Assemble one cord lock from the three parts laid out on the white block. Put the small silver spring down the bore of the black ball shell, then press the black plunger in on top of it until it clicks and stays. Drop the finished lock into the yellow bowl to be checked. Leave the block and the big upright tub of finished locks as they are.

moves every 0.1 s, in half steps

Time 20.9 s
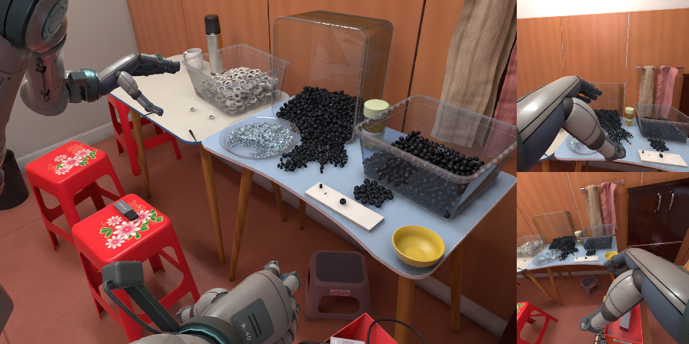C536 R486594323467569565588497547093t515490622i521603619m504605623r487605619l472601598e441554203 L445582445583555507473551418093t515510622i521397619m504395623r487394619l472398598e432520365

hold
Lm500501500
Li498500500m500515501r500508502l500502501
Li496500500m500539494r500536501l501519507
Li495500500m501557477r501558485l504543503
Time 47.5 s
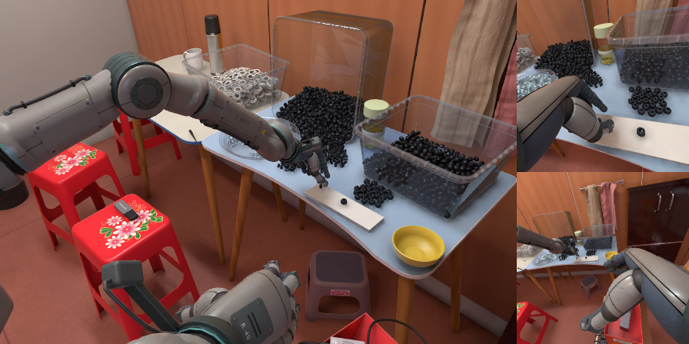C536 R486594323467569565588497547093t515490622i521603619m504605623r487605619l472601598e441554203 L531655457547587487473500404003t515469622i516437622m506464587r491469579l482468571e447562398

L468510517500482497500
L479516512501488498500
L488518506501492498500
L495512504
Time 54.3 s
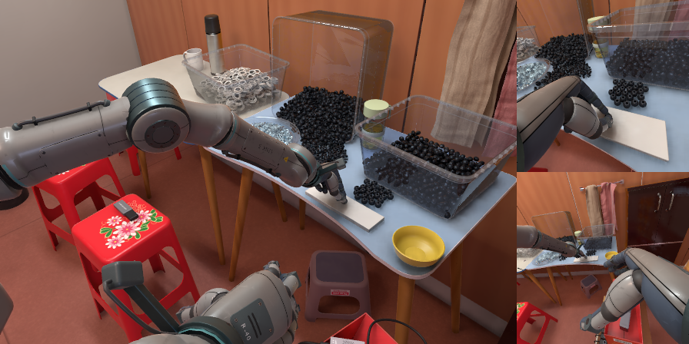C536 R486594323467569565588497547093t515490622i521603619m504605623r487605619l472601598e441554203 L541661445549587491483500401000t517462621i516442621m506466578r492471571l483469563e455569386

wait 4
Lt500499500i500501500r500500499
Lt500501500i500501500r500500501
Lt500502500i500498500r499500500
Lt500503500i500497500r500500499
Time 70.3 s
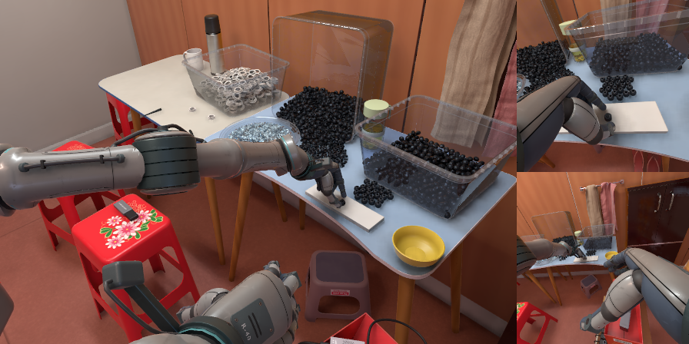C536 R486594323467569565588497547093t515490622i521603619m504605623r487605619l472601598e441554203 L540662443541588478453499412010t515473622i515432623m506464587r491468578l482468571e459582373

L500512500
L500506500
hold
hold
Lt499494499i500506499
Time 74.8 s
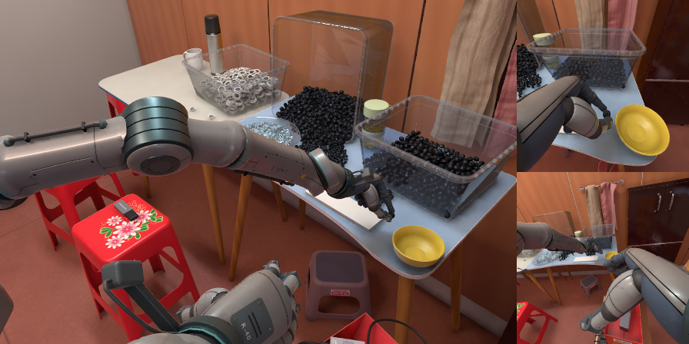C536 R486594323467569565588497547093t515490622i521603619m504605623r487605619l472601598e441554203 L562650413555578471453500412000t515463622i515435623m506467578r492470570l482469563e460569368

L538522446496498495500t501495498
L532526454e498528523
L527524465e493528537
L522518476e494528533
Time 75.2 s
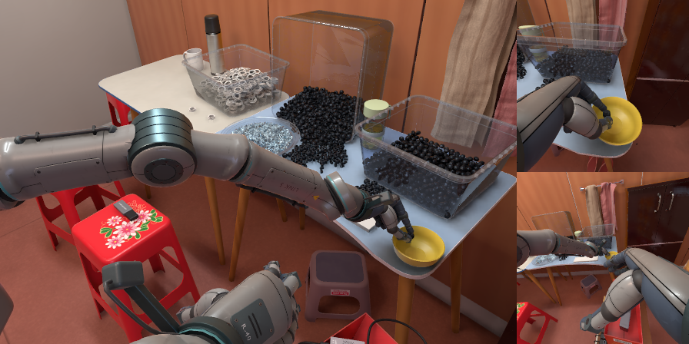C536 R486594323467569565588497547093t515490622i521603619m504605623r487605619l472601598e441554203 L569655402557577471454500411000t516462622i515435623m506467578r492470570l482469563e460575373

L515514486e497526518
L506510492e498516506
Le500504500
L500500500
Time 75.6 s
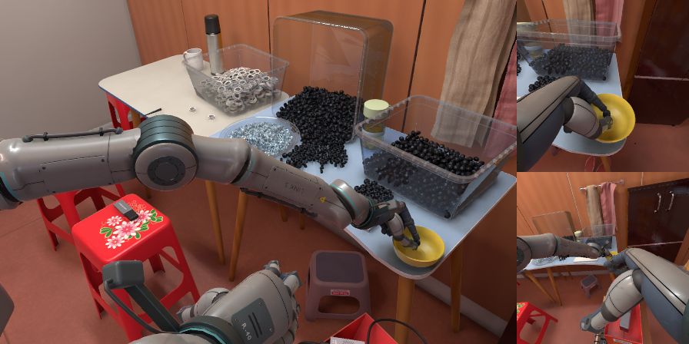C536 R486594323467569565588497547093t515490622i521603619m504605623r487605619l472601598e441554203 L571657401557577471454500411000t516462622i515435623m506467578r492470570l482469563e459579375

hold
Lt501496499i500502500r499500500
Lt500499500i500501500r499500500l501500500
Lt500501500i500499500r500500499l500500499
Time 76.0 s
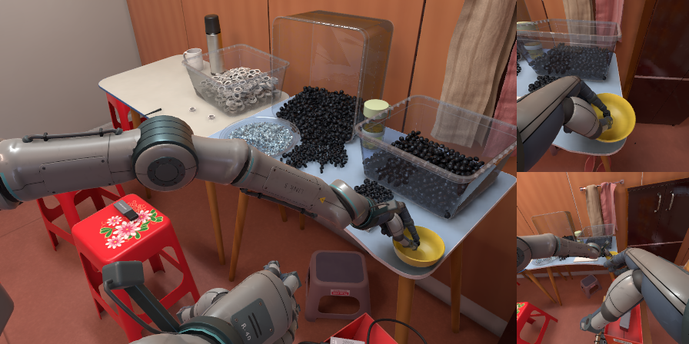C536 R486594323467569565588497547093t515490622i521603619m504605623r487605619l472601598e441554203 L571657401557577470454500411000t516463622i515435623m506467578r492470570l482469563e459579375

Lt500503500i500497500r500500499l501500500
Lt500505499i500495500l500500501
Lt500511500i500493500m500499503r500499503l500499502
Li500497500l500499504
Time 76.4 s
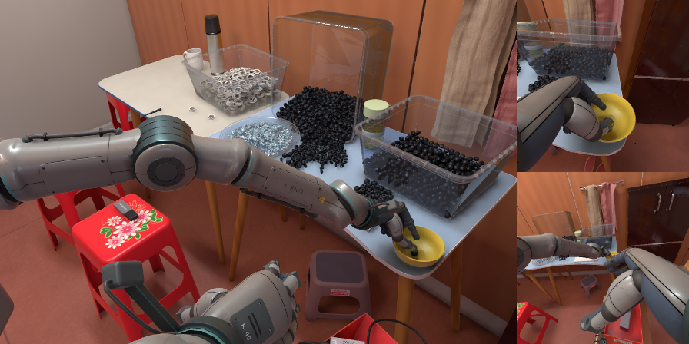C536 R486594323467569565588497547093t515490622i521603619m504605623r487605619l472601598e441554203 L571657401557577470454500411005t515468622i515430623m506467579r492470571l482469563e459579375

Lm500499503r500499503l500498504
Li500501500m500499503r500499503l500499502
Lm500499503r499499503l500499502
L500498500m500499503l500500502
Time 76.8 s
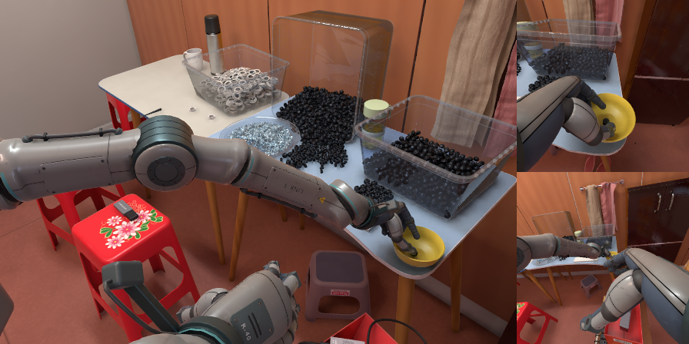C536 R486594323467569565588497547093t515490622i521603619m504605623r487605619l472601598e441554203 L571657401557577470454500411012t515475622i515429623m507465583r492469575l482468567e459579375

L497488498m500499503r500500503l501500504
L492478497m500499503r500500501
L482466497r500500501
L473456500
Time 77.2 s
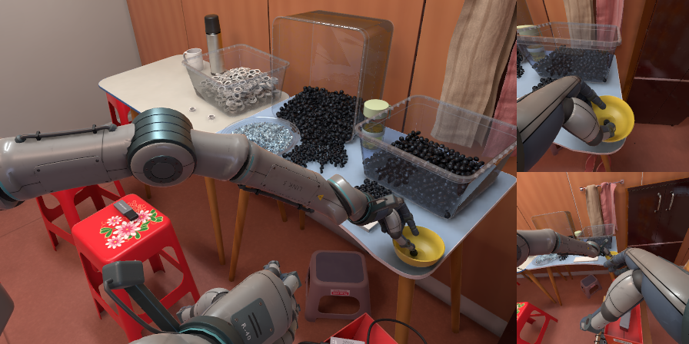C536 R486594323467569565588497547093t515490622i521603619m504605623r487605619l472601598e441554203 L569653400557576470454500411013t515475622i515430623m507464587r491468578l482468570e460572369

L462448502
L449446503
L445450505e487446439
L443460504e485446462
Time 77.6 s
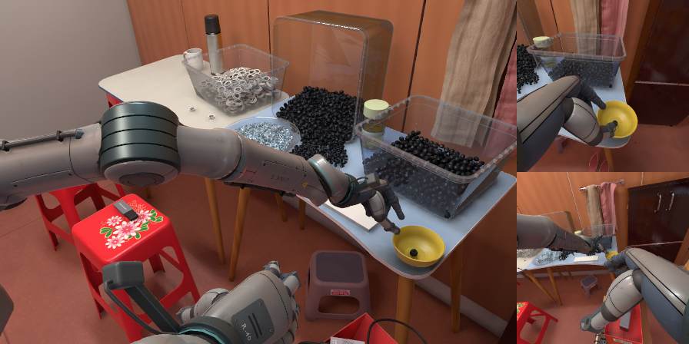C536 R486594323467569565588497547093t515490622i521603619m504605623r487605619l472601598e441554203 L559641401557576471454500411013t515475622i515430623m507464587r491468578l482468570e459561353

L449472503e483450478
L456480500e485458490
L463484501500502500500e485462497
L470486501e488468504
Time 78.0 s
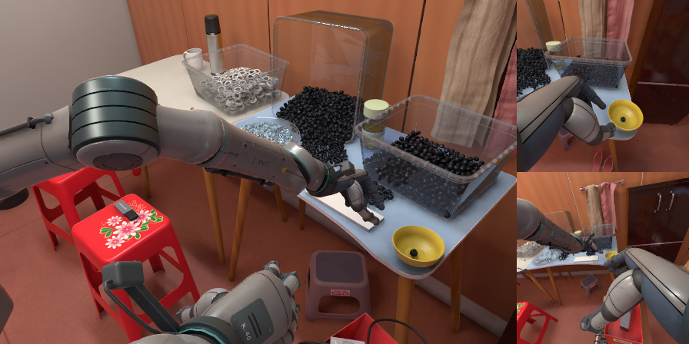C536 R486594323467569565588497547093t515490622i521603619m504605623r487605619l472601598e441554203 L549635402558576471454500411013t515475622i515430623m507464587r491468578l482468570e455551349

L482492502e492480504
L493500500e498492503
hold
hold
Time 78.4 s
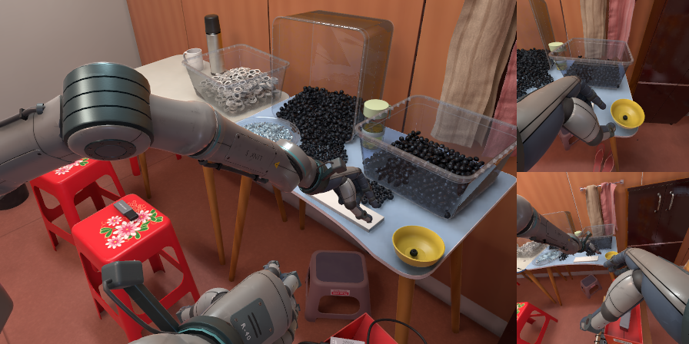C536 R486594323467569565588497547093t515490622i521603619m504605623r487605619l472601598e441554203 L546634402557576470454500411013t515475622i515430623m507464587r491468578l482468570e454549350

hold
hold
hold
hold
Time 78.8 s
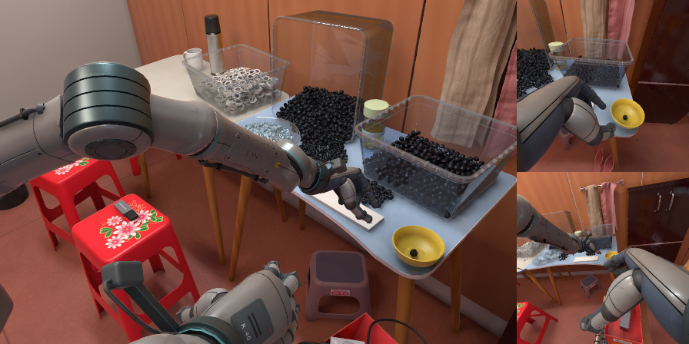C536 R486594323467569565588497547093t515490622i521603619m504605623r487605619l472601598e441554203 L546635402557576470454500411013t515475622i515430623m507464587r491468578l482468570e454549350

hold
hold
hold
hold
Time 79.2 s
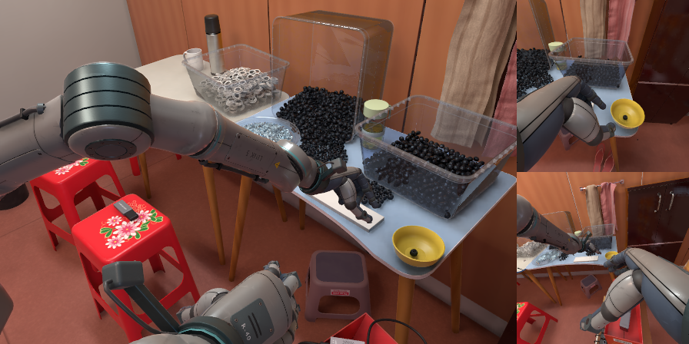C536 R486594323467569565588497547093t515490622i521603619m504605623r487605619l472601598e441554203 L547635402557576470454500411013t515475622i515430623m507464587r491468578l482468570e454549350

done
